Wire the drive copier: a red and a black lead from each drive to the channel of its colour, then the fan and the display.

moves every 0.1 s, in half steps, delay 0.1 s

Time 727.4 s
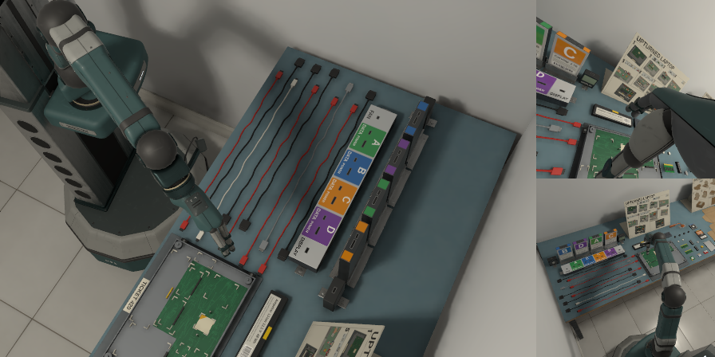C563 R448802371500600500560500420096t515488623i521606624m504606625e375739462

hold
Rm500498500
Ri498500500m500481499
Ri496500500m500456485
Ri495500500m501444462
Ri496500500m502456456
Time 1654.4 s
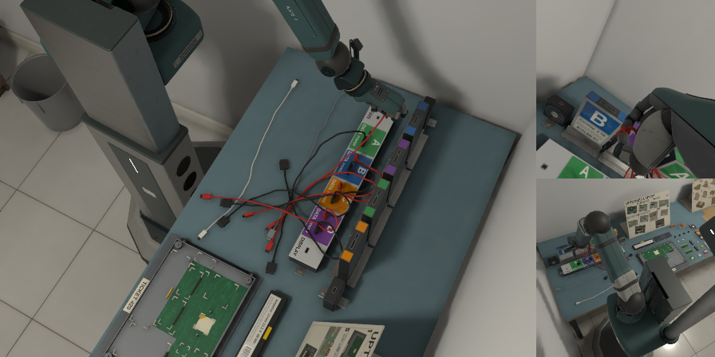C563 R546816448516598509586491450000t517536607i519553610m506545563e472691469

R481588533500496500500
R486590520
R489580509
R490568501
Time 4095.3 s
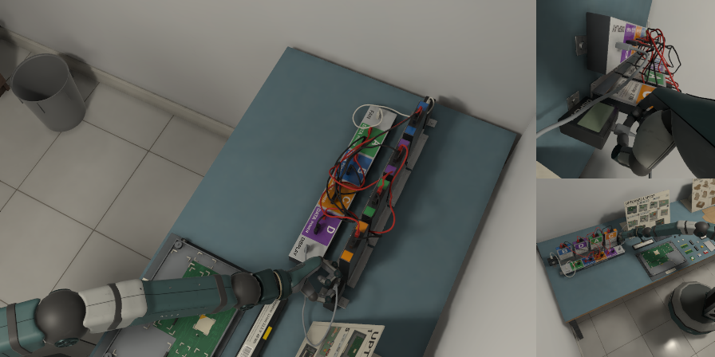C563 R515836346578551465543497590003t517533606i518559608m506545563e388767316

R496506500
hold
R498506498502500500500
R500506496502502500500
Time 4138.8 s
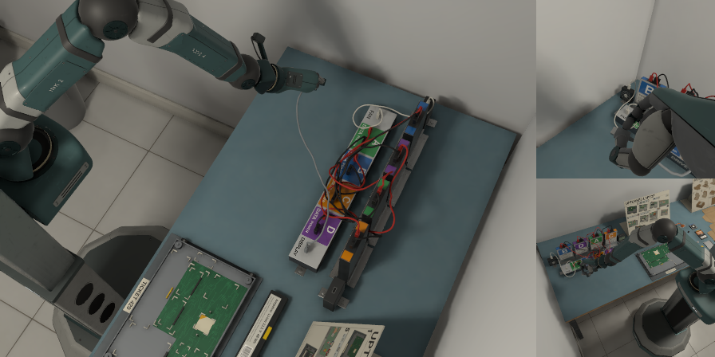C563 R500810470511586550597501477005t518530607i518557608m507545563e417695429

hold
hold
B497500503
B487500512
B475500521
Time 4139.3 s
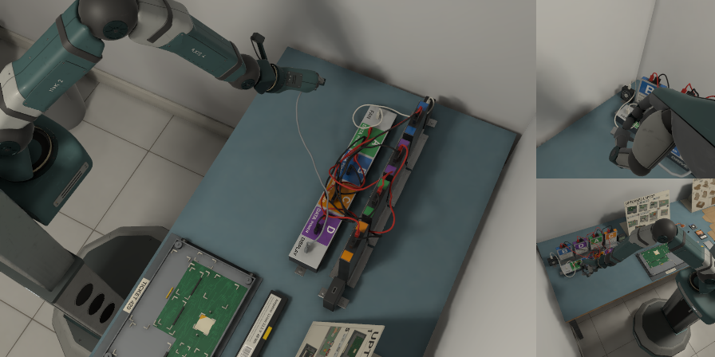C563 R499811471510586549598501478005t518530607i518557608m507545563e416695428

B472499524
R498496497t499503497 B481500517
R502502503
hold
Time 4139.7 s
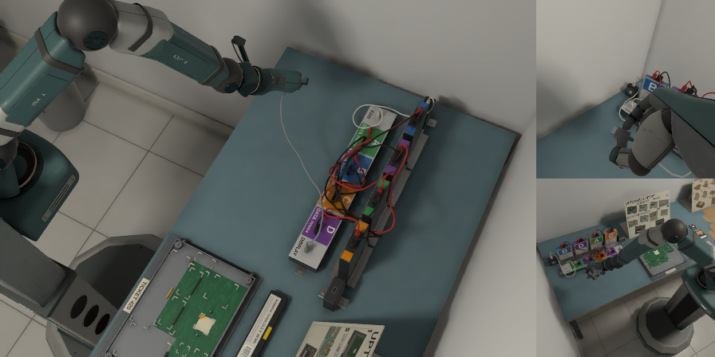C563 R490810470508586550599500483005t518530607i518557608m507545563e410695424

hold
hold
hold
hold
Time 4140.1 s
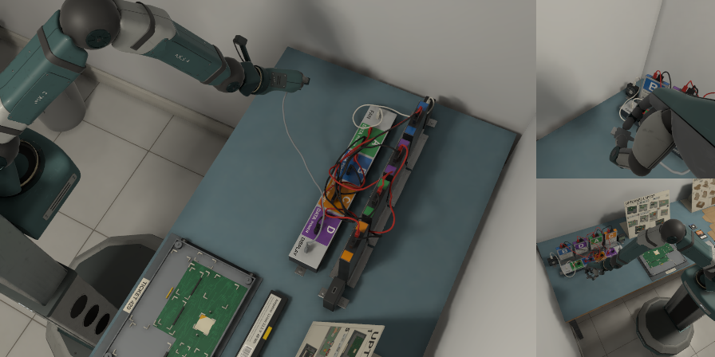C563 R490810470508586550599500483005t518530607i518557608m507545563e410695425

hold
hold
R504496495
R525484474500506500500
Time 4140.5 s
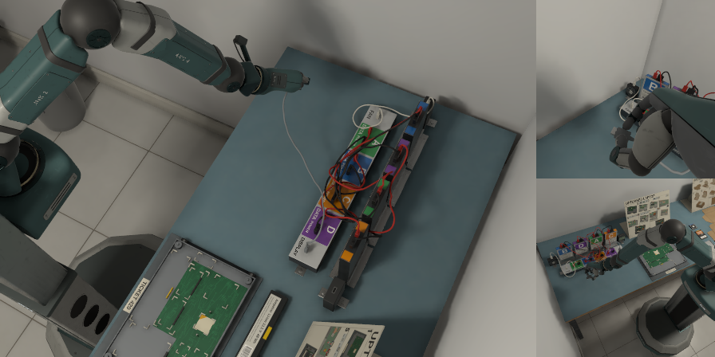C563 R491810470508586550599500483005t518530607i518557608m507545563e410695424

R549470449500512500500
R557462433500514500500
R556460428500514500500
R554458428500514500500
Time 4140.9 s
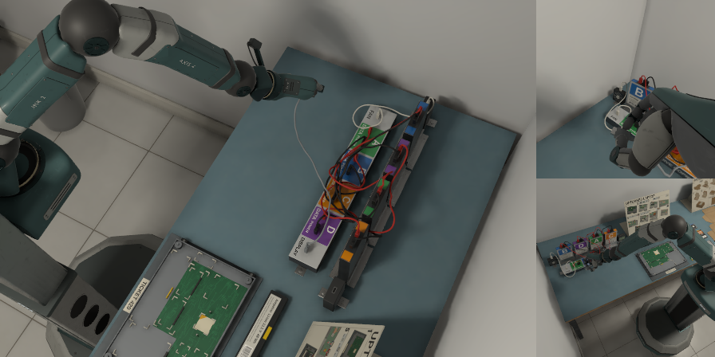C563 R502803458513586549596501474005t518530607i518557608m507545563e411693418

R549460431499514498500
R530476453
R511492482500504500500
hold
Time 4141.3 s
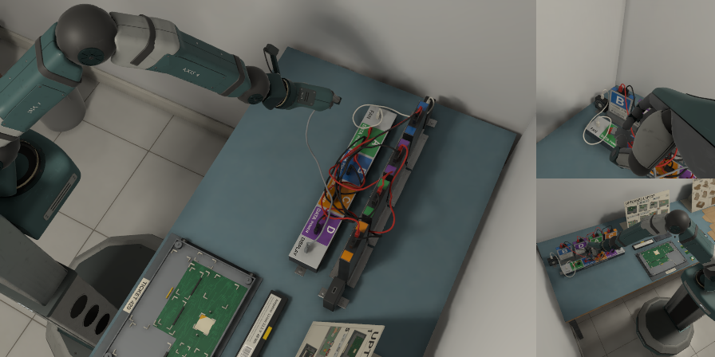C563 R509797448516586548595500468005t518530607i518557608m507545563e411692413

hold
hold
R545496494497500500500
R588494492496502501500
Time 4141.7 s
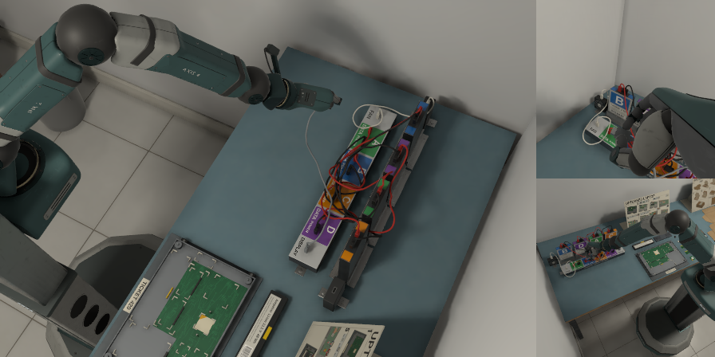C563 R512797448517586547595500467005t518530607i518557608m507545563e413693413

R610492488496502501500
R610488481496502501500t498504497i501493496
R605482474493502500500t498505497i501492496
R602484467493502500500t499506496i502491495
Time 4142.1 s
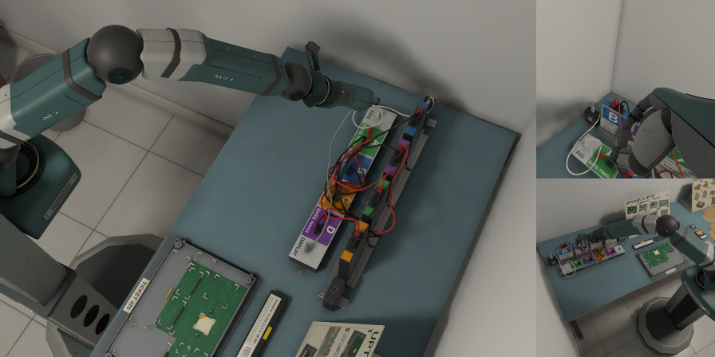C563 R535795444516589544594500466005t517531607i518557608m507545563e422708412

R593494461494502499500t499507495i502490494
R582504456496504501500t500508494i503488493
R561526462496502501500
R537564473497502500500
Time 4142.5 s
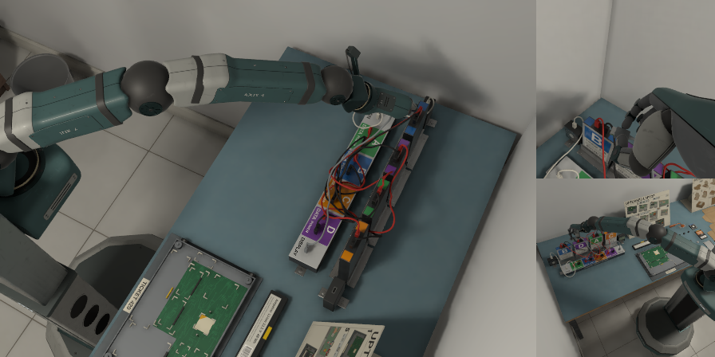C563 R552796436515590540594501465000t517535605i524551605m507545563e430732409

R517584482t502508497i497493498
R503580490
R499554496t501501504i497503505m500499512
R499524498t501502503
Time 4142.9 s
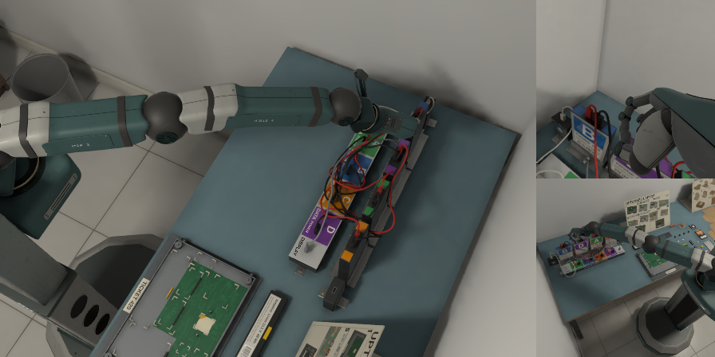C563 R553812434515591539593500464000t517538605i522548605m507544565e431750408

Rt501503502
R502498499t500505500
Rt500502499i500498499m499500500
Rt500502498m500500497
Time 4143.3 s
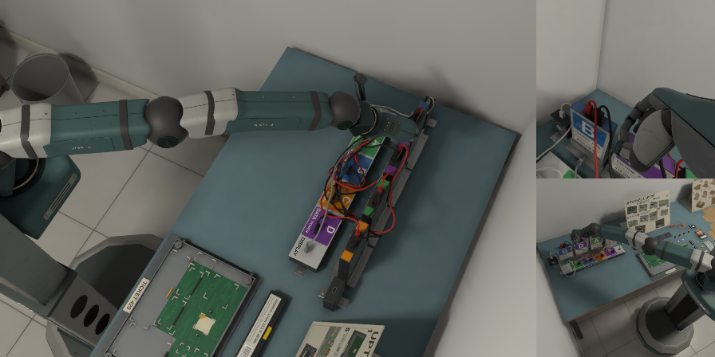C563 R554812433516591539593500464000t517540607i519551608m506544574e431752408

Ri500497498
hold
R498488501t501500499i500501499
R498472504t501494501i499509500m500500501
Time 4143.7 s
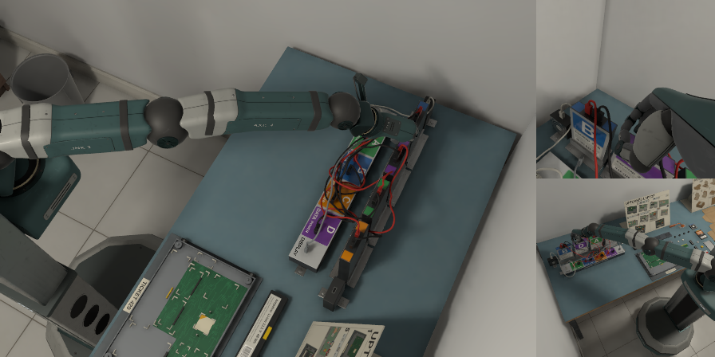C563 R554812434515591539593500464000t517539606i519551608m507544572e431750408

R492454506t500489500i498515500m500500502
R480444507t500488501i498515500
R459444508t500491501m500500502
R433450507503500500500t500496500
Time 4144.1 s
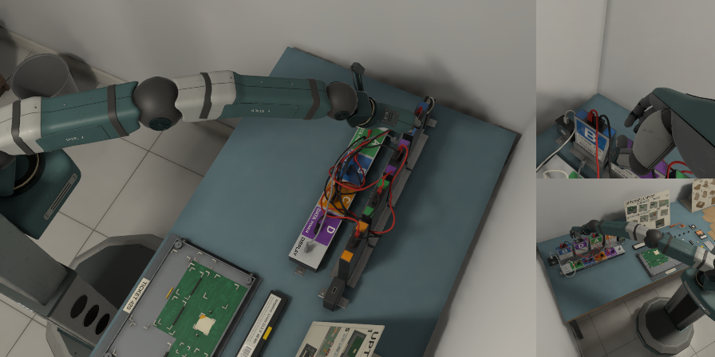C563 R549801435516590540593500464012t517528607i517566607m507544574e430729409

R413468500
R400492489503504500500
R396512480506506501500
R398520473507508500500
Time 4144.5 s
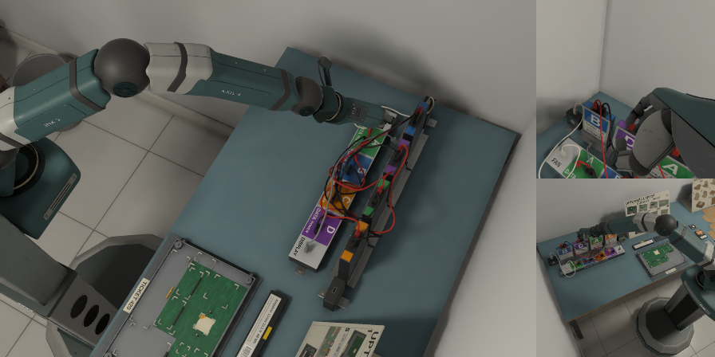C563 R530797433518589543592499462014t517526607i517567607m507544574e420703408

R398522473506508498500
R399520475504506499500
R424516482503504500500
R464510492
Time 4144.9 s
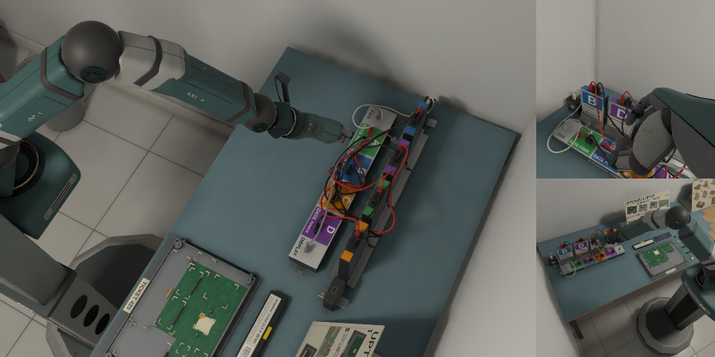C563 R510800428522586545591499458014t517526607i517567607m507544574e413692405

hold
hold
R500500500501500502500
hold
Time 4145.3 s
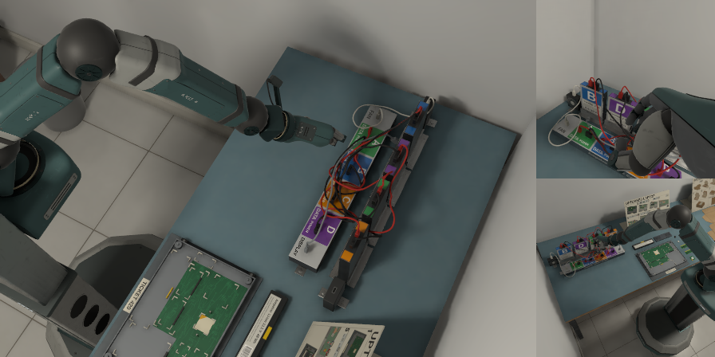C563 R509801428522587545590500457014t517526607i517567607m507544574e413691405

R490502503
R455510516500496500500
R417520526501494502500
R405532526504498509500
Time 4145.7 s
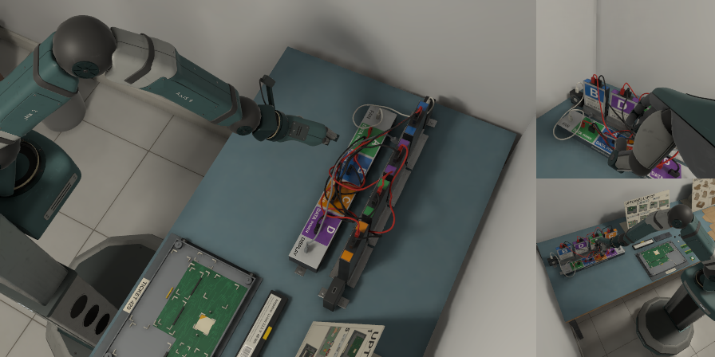C563 R500803431520587546591500459014t517526607i517567607m507544574e410688407

R416542518506504515500
R442556506508510524500
R466562498510516530500
R483560490508522531500
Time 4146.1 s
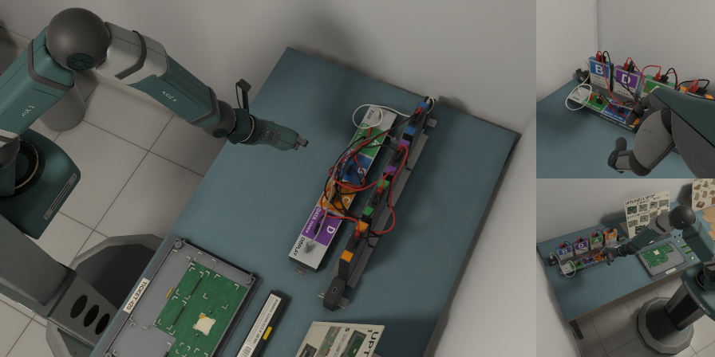C563 R486814432510586550587517453014t517526607i517567607m507544574e411690408

R488558487508522531500
R488556484507524530500
R488550484505522526500
R493530490502512516500
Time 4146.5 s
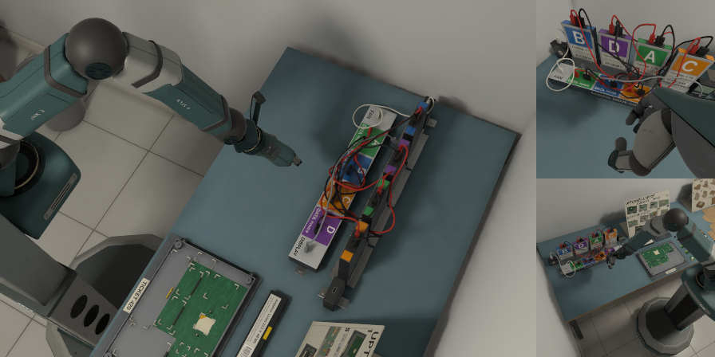C563 R483826430500584554572537441014t517526607i517567607m507544574e416696408

R499510496501504504500
hold
hold
hold
R499498496499498498500t500499500i500501501
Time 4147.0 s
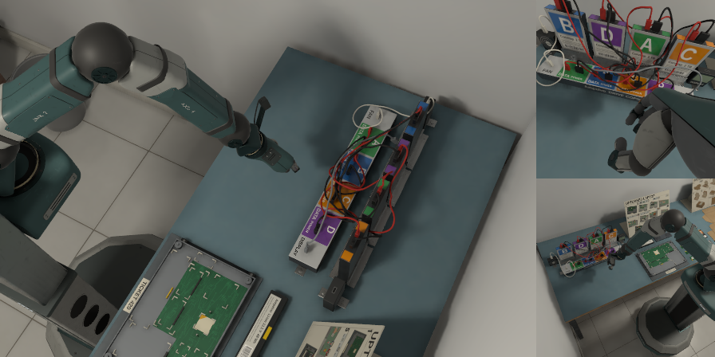C563 R483827429500584554570539440014t517526607i517567607m507544574e417697408

R497490472496492488500t499497500i499503500
R495482449491488477500
R490478436487486472500i500502500
R487476435484486472500t500499500
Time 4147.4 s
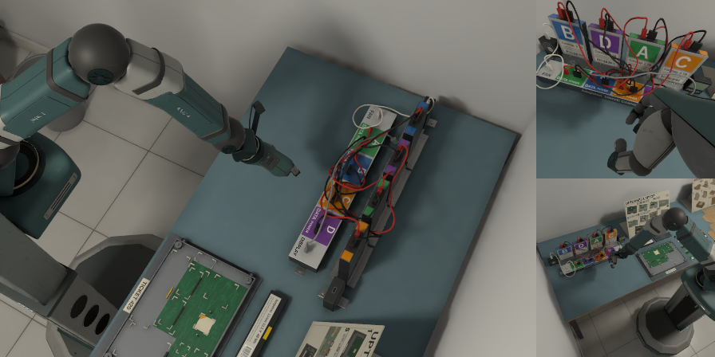C563 R483825422506586551577528443018t517524607i517570608m507544574e415694404

R488474437483486473500
R492472436481488474500
R504472428479490475500
R521474425478492477500
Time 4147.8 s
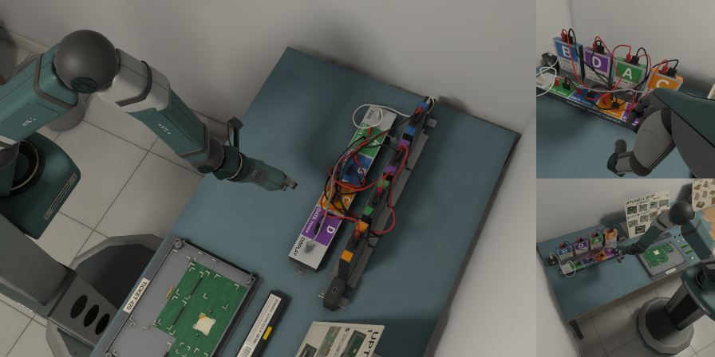C563 R481819408519590540586505449018t517523607i517570608m507544574e412690397

R544480425479494485500
R562486429484498492500
R573492431486500495500
R573498431489502498500
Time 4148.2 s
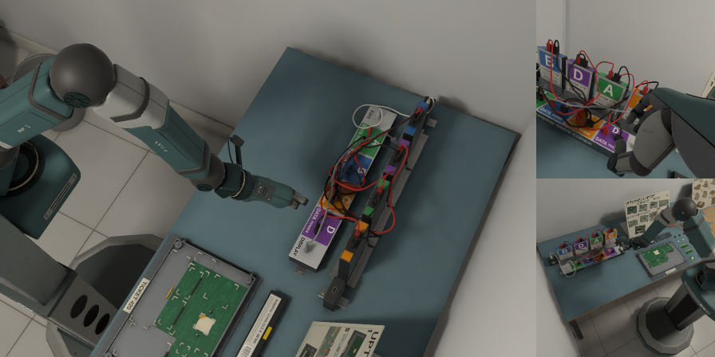C563 R492815392527592528587489453018t517523607i517570608m507544574e414692390

R565516440490502500500
R554534455493500500500
R536548471
R521550485
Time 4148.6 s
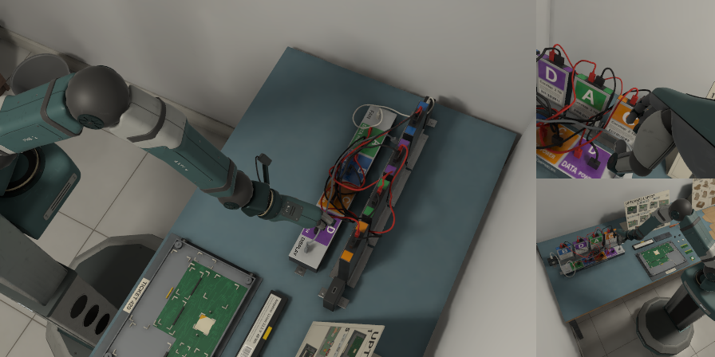C563 R505820381526594522587487453018t517523607i517570608m507544574e420702386

R508546491499500498500
R504542495
R502536496
R503528498
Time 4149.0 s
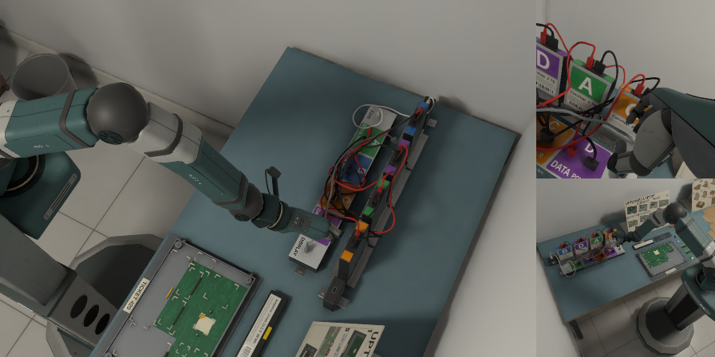C563 R507830379527594522587486453018t517523607i517570608m507544574e424709385

R502516499
hold
hold
Rt501505500i501495500
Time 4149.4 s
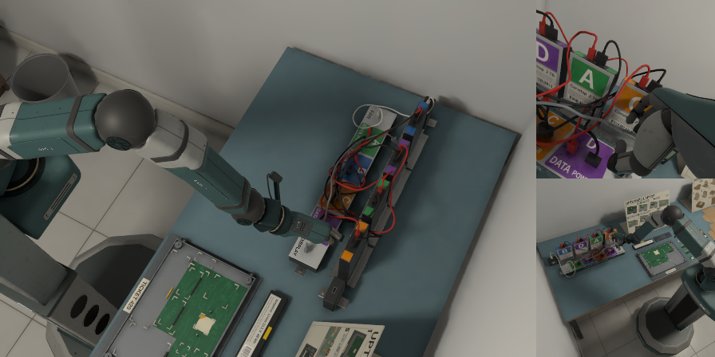C563 R507833379527594522587486453018t517523607i517570608m507544574e425711384

hold
Ri500495500
Ri500495500
Rt500501500i500495500
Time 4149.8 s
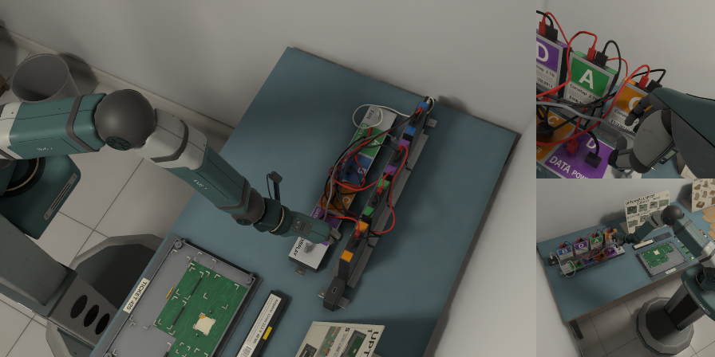C563 R507833379527594522587486453011t518528607i518565608m507544574e425711384

Rt500502500i501495500
Rt500503500i501495500
Rt500504500i501495500
Rt500504500i500495500
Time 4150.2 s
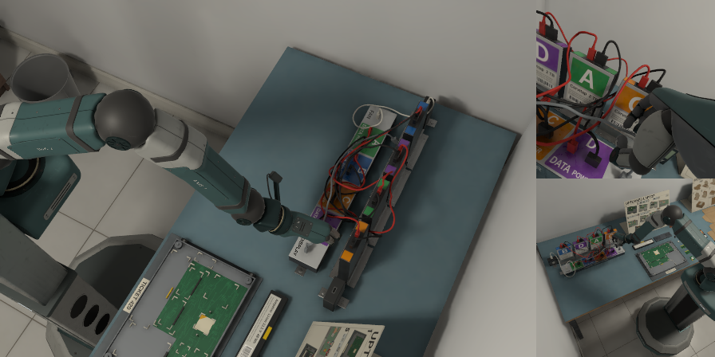C563 R507833379527594522587486453005t518531607i519559608m507544574e425711384

Rt500504500i500495500
Rt500503500i500495500
Rt500503500i501495500
Rt500503499i501495499
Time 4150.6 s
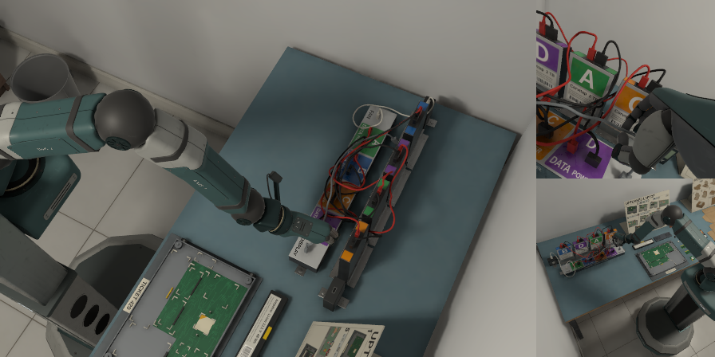C563 R507833379527594522587486453000t518535607i519553608m507544574e425711384

Rt500504500i501495499
Ri500496499
Rt500504500
Rt500502498i500497498
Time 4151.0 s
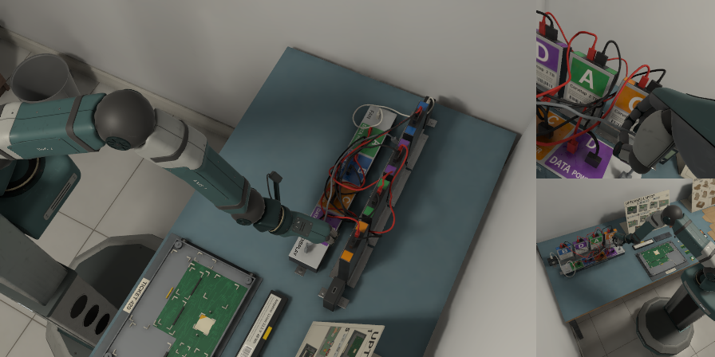C563 R507833379527594522587486453000t517537608i519551609m507544574e425711384

Rt501506496i502494495m500500497
Rt501509494i502491493
Rt501510495i501491494m500500497
Rm500500497
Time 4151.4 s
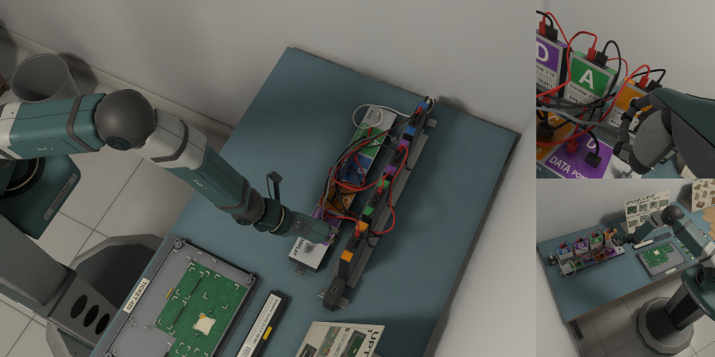C563 R507833379527594522587486453000t518538605i521550607m507544572e425711384

Rm500500497
Rm500500497
Rm500500497
Rm500500497
Rm500500497
Rm500500497
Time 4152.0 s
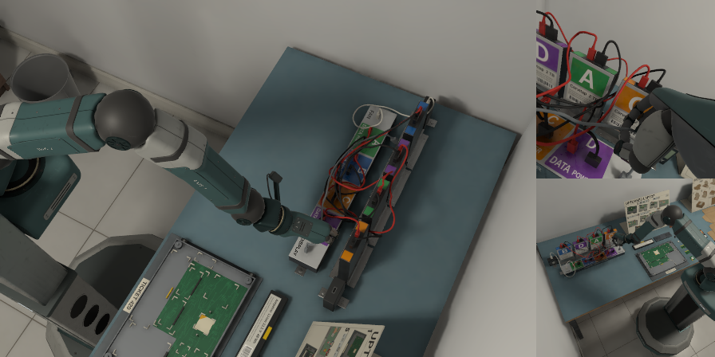C563 R507833379527594522587486453000t518539605i520549607m507544566e425711384

Rm500500497
Rm500501498
Rm500501498
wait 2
R492492503501500502500
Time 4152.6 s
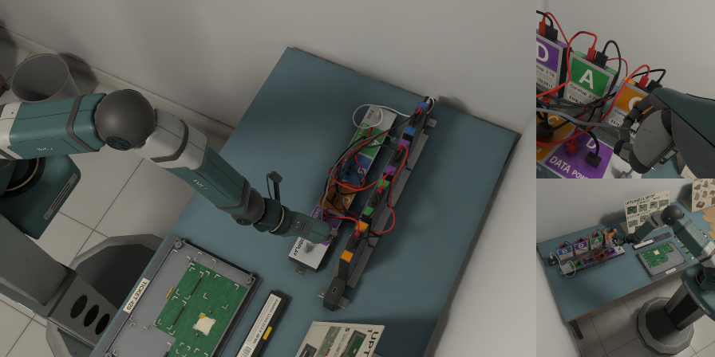C563 R507833379527594522587486453000t518539605i520549607m507545563e425711384

R485484506
R480480510501500502500
R481480511502500503500
R481480511
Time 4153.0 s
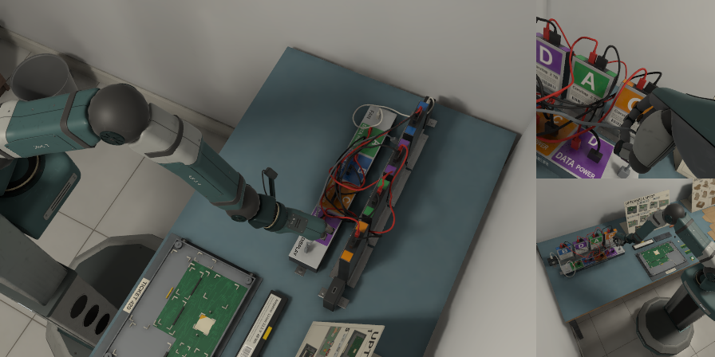C563 R503829381525594523587488453000t518539605i520548606m507545562e422706385

R482478513501500502500
R482478516504500502500
R486478518i501492495
R488478521504500502500
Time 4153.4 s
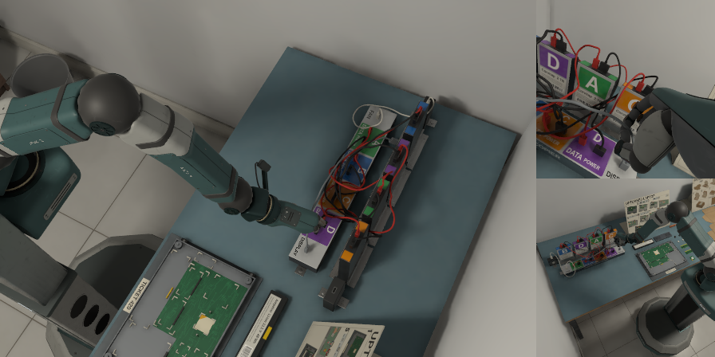C563 R500825384524594525587490452000t517539606i520548607m507545562e420701387

R491478524504500502500
R493478525504500502500t502508496
R496480528506500501500
R498482531506500501500
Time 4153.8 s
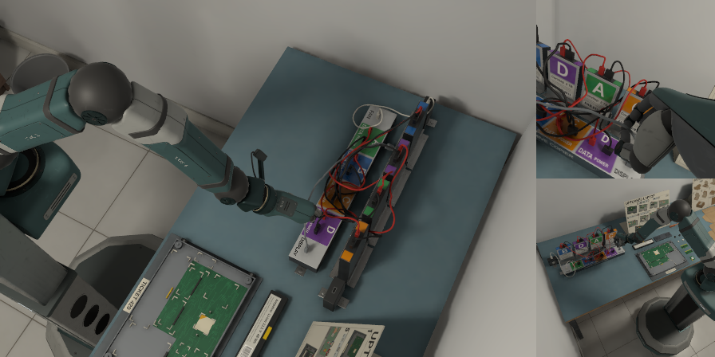C563 R498820389523593528587492452000t517539606i520548607m507545562e417697389

R503482530504500499500
R507484532504500499500
R508486534506500498500
R511486534506500498500
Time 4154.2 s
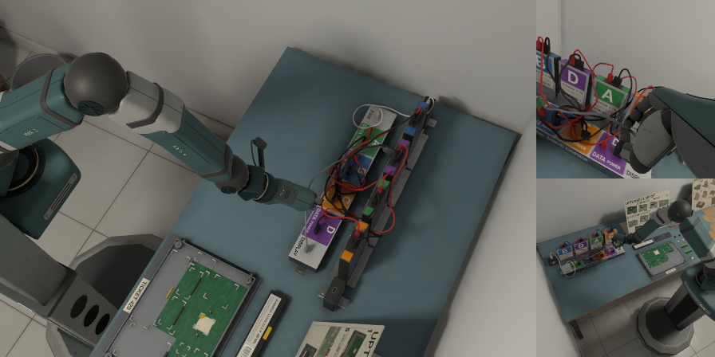C563 R499817396524592532588494452000t517539606i520548607m507545562e416695393

R511486534507500500500
R513486535
R515488536506498498500
R515490536506498498500
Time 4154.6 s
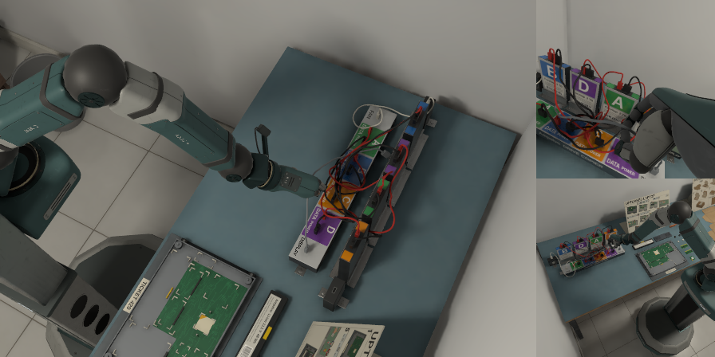C563 R502814404524590536588495452000t517539606i520548607m507545562e416695396

R516490538507498500500
R517488537
R519488539504498499500
R521486539504498499500
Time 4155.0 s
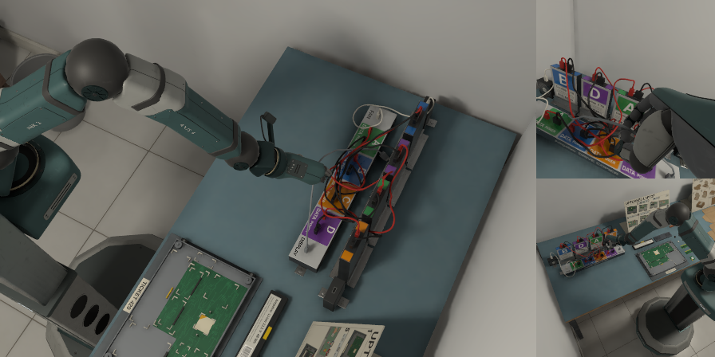C563 R506812412524589540588497453000t517539606i520548607m507545562e416695399

R521488539504498499500
R523488538503496500500
R521488535503496500500
R521488535503498500500
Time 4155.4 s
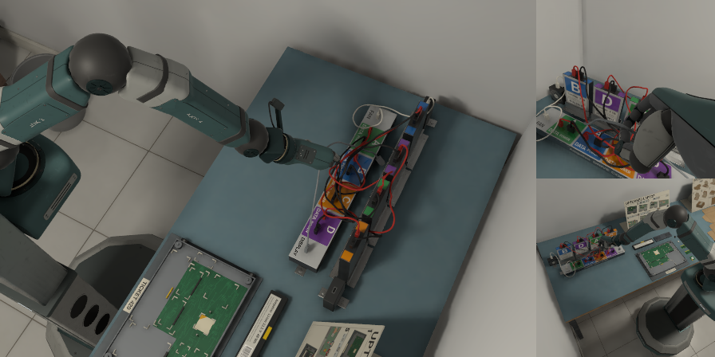C563 R511809420523588542589498455000t517539606i520548607m507545562e417696402

R519490533503498500500
R517490530503498500500
R514490529503498500500
R513490528
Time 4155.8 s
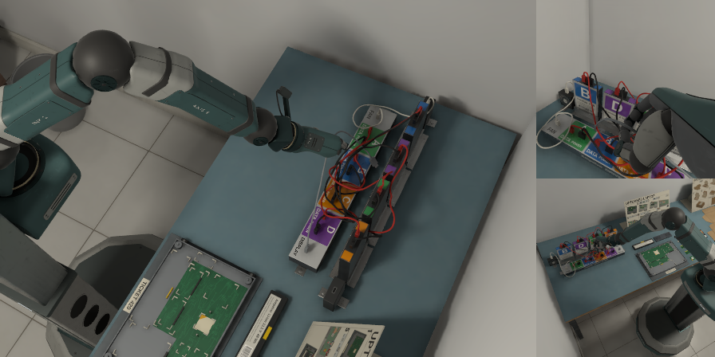C563 R514807426522587545590500456000t517539606i520548607m507545562e417698405

R513492525501498502500
R508494514500498500500
R502498506
hold
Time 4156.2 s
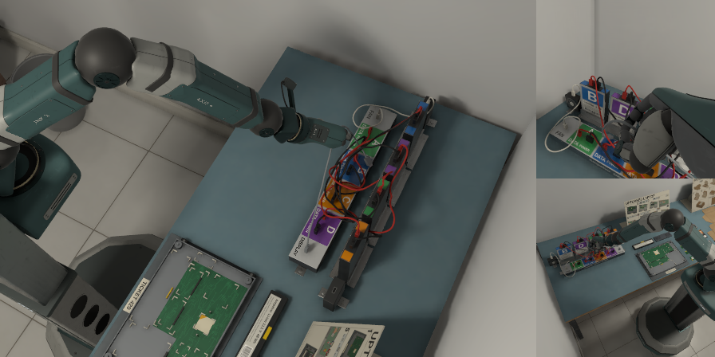C563 R516806430521587545590500457000t517539606i520548607m507545562e418698406

hold
hold
hold
R501498502
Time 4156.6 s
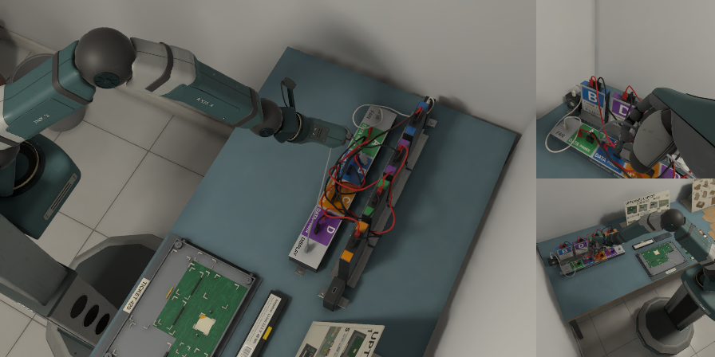C563 R516806430521586545590500457000t517539606i520548607m507545562e418698407

R504498505
R508498507
R509498508500498500500
R509496508
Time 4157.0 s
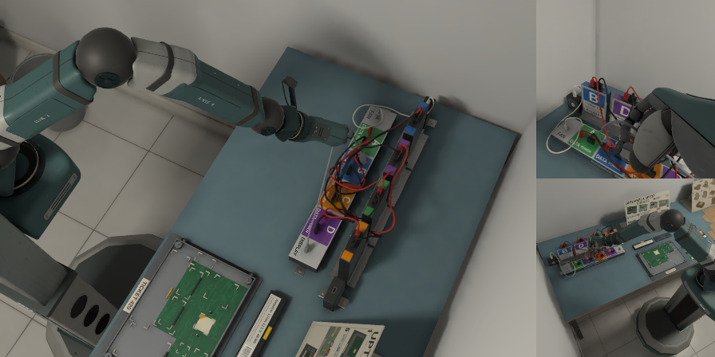C563 R517806431521586546591500458000t517539606i520548607m507545562e418699407

R508496507
R508496507
R509496508500498500500
R509496508
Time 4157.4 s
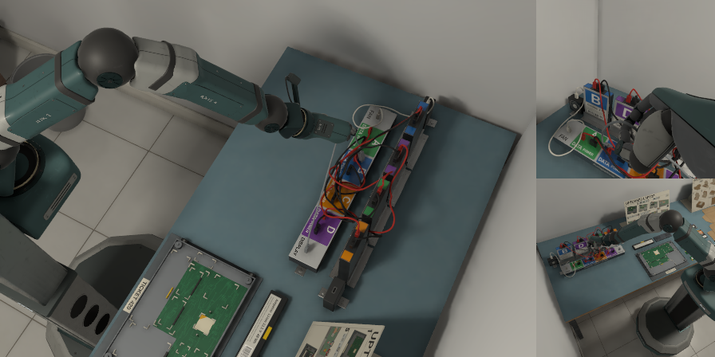C563 R519805433521587546591500459000t517539606i520548607m507545562e419700408

R509496508
R509496508
R509498508500498500500
R508498507
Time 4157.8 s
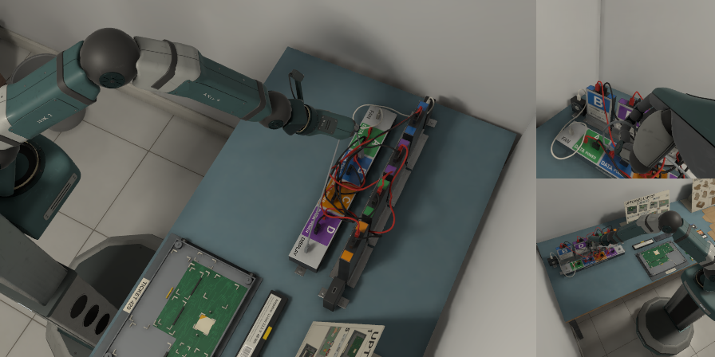C563 R521805435520586546591500459000t517539606i520548607m507545562e419701408

R508496507
R509496508
R507498510500498500500
R507498510
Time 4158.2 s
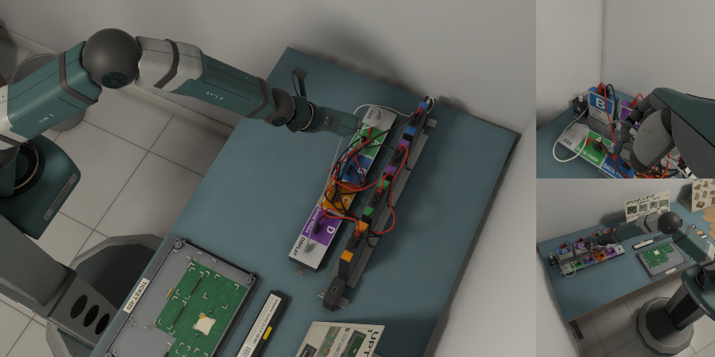C563 R522804436520586546592500460000t517539606i520548607m507545562e420702409

R509496508
R508496507
R508496507500498500500
R509496508
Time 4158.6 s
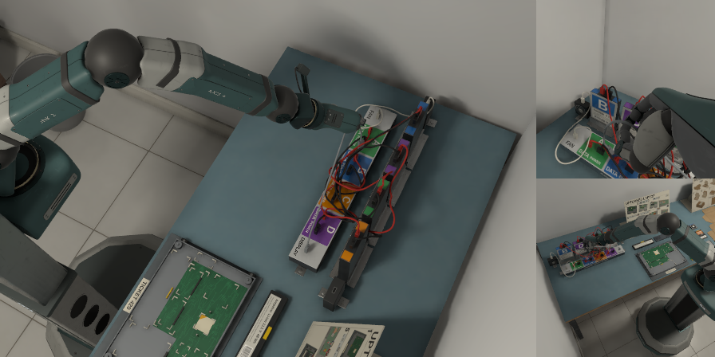C563 R524804438519586546592500461000t517539606i520548607m507545562e420703410

R509496508
R507496510
R509496508500498500500
R509496508
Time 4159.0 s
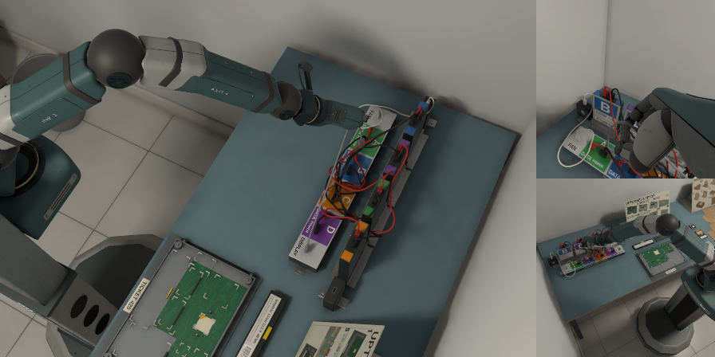C563 R526803440519586547592501461000t517539606i520548607m507545562e421704410

R509494508
R509494508
R509494508499498498500
R509494508
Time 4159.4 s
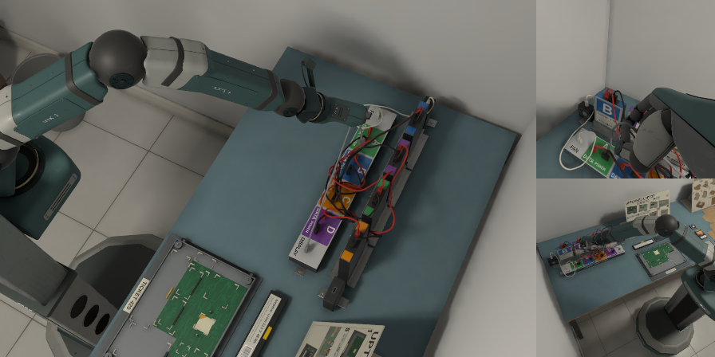C563 R527803441519586547593500462000t517539606i520548607m507545562e421705411

R498500501500500500500
R496498498
hold
hold
